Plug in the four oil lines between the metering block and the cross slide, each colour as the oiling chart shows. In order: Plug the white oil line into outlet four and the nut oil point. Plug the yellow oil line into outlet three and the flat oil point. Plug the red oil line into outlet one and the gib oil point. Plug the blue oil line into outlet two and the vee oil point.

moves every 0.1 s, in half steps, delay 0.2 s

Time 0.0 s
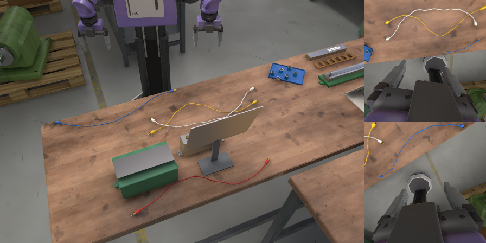C549 R400691527500600500400500496094e354627596 L524690529500600500400500495094e553633608

hold
B503500502
B512500509
B524500519
B536501529
L504506490 B547502537
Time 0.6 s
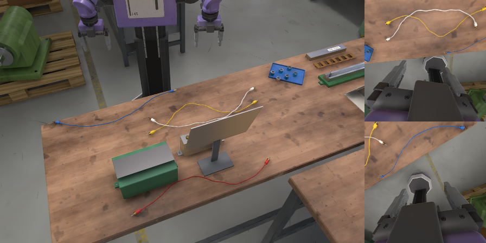C549 R403690523500600499400500494094e355627590 L526689528500600499400500493094e555633606

R507504491 B556502544
B563503548
R504500498 B568503553
L503500501 B571504556
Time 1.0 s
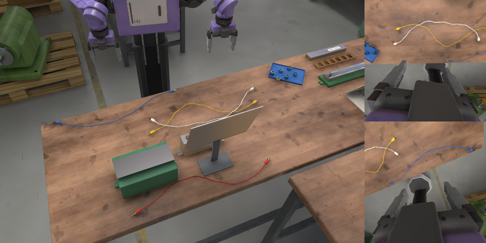C549 R421691496500600500402500482094e366627559 L543690516500600500402500482094e562633598

B572504555
B569503553
B565503548
B558503545
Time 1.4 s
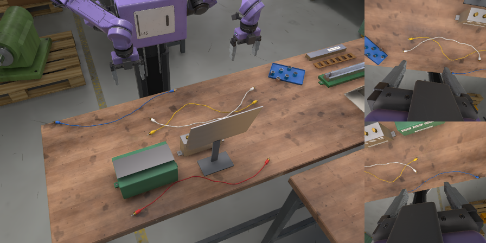C549 R450691466500600500406500467094e385627519 L567690504500600500406500467094e572633589

B550502540
B539501529
B528501520
B515501513
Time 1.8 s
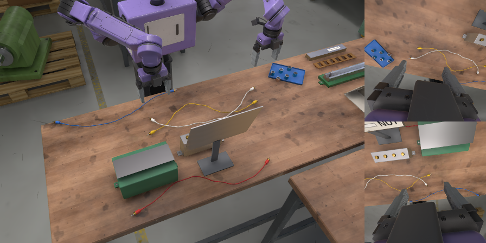C549 R475691445500600500410500456094e402627492 L587691497500600500410500456094e581633582

R492496506 L493496503
hold
hold
hold
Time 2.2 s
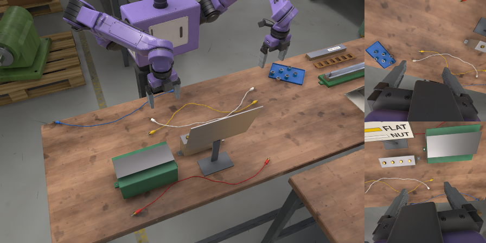C549 R477691444500600500411500455094e406627488 L588690497500600500411500455094e582633581

hold
hold
hold
hold
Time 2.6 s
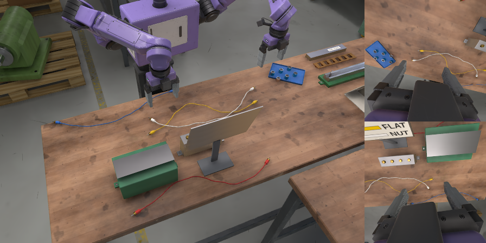C549 R477691444500600500411500455094e406627488 L588690497500600500411500454094e582633581

hold
R500500500
hold
hold
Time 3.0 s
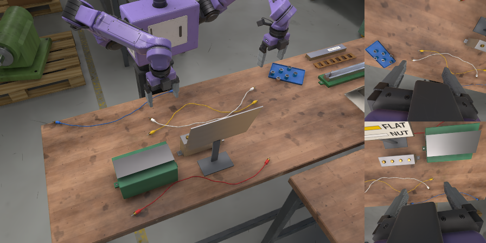C549 R477691444500600500411500455094e406627488 L588690498500600500411500454094e582633581

R498506505500510500460 L500506504500494500460 B500500500
R494514511498520501460 L498512510499488498460
R489526520497538503460 L499524518499480498460
R486536528497550503480 L499532524498474496480
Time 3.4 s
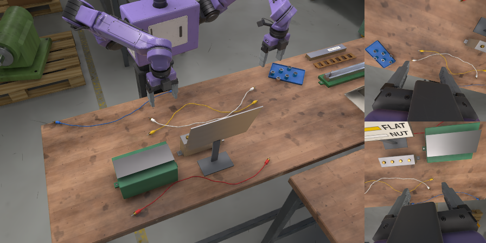C549 R477692444500600500409500459054e406626488 L588691498500600500412500452054e582633582

R484544533498562505500e503478527 L502542530498464496500
R482548536497568503500e505478528 L501548534500458496500
R481550536496570506500e512476529 L499552538500452496500
R481550536495570504500e518476532 L499556538500452494500
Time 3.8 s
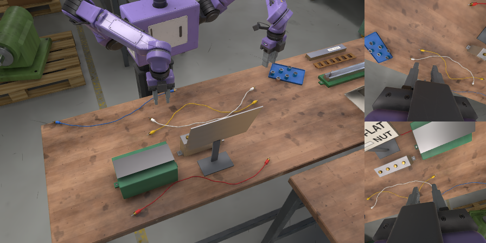C549 R474699450497600498400497491034e406623493 L588697503502600499423501436034e583633586

R481552536496570506500e524476531 L499556538498452494500
R481552538495570504500e528476531 L499556539498452494500
R481550538496572506500e535478531 L499556539498450494500
R482550536496570506500 L499556539500450494500
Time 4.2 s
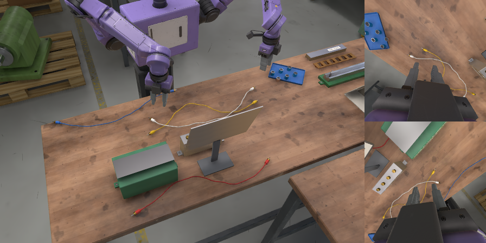C549 R471708456493600498406494532034e410619498 L588707509506600500444503417034e583632591

R482552536497570503500 L499558539500450496500e494494511
R482552536497570503500 L499556538500452496500e494494507
R481552536495572504500 L499558538500452496500e495494504
R482552536496572506500 L499558538500452494500e490490498
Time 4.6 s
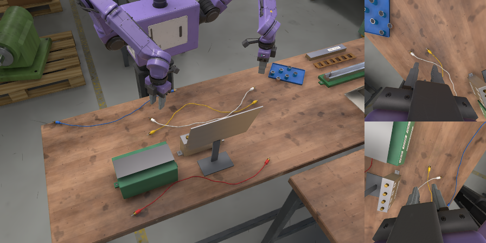C549 R468717462490599499427493568034e417616503 L588717516509600502471504404034e581631593

R482552536496570506500 L499558539500450494500e489488494
R483552537497570503500 L499558538498450494500
R482552536495570504500 L500558535498450494500
R482554536495570504500 L498558536498452494500
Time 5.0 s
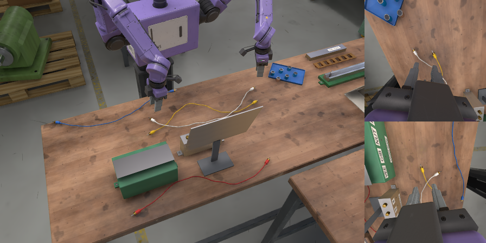C549 R465727469487599502467493594034e426614507 L588728523511599504504504400034e580629592

R484554535496570506500 L498558536500452494500e488490472
R486554534498570505500 L500558535500452494500
R485554532497570503500e563512510 L499560533500452496500
R485556532495570504500e563516510 L500560530498452496500
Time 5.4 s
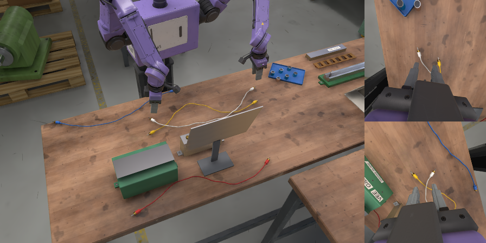C549 R463735474485599505503495600034e436615510 L588737528513599507529503404034e578627588

R486556530495570504500 L498554527498456496500
R488554529496568506500 L499548522498462494500
R490548522497560503500 L498536516500472496500
R492540517497548503500 L498530510499478498500
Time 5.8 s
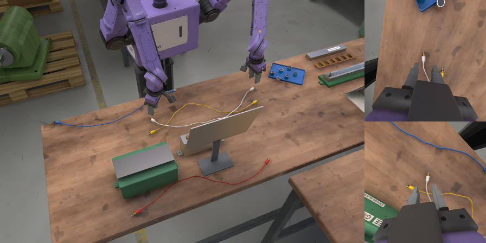C549 R460745480486599509544498590034e446618510 L588747533513599510554501416034e576627580

R496532510498530501500 L500522504e504508483
R499524507498516501500 L502518504e506508489
R500516504 Le506506493
R498508501500502500500
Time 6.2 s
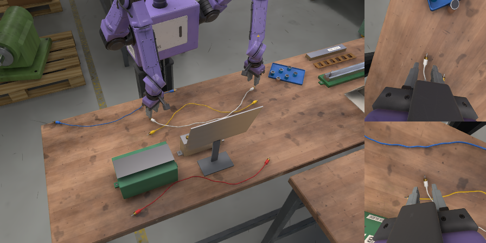C549 R459751482487598511563500578034e450621508 L587751534513599511562500421034e576628576

hold
L497500499
R500498500
hold
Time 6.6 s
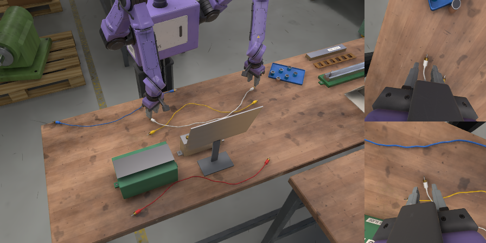C549 R459752482487598511564500577034e451622507 L587752534513599511562500421034e576628575

hold
hold
hold
R500516500 L502514499
R502534499 L504530498501500497500e506518474
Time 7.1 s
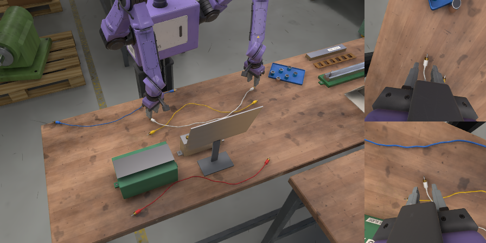C549 R459752482487598511564500577034e451622507 L587752534513599510562500421034e576628575

R502550499 L504548498e508526457
R503556497498498501500 L503554497e501524445
R501548497 L501548497e494518446
R500536500 L500536500e489512453
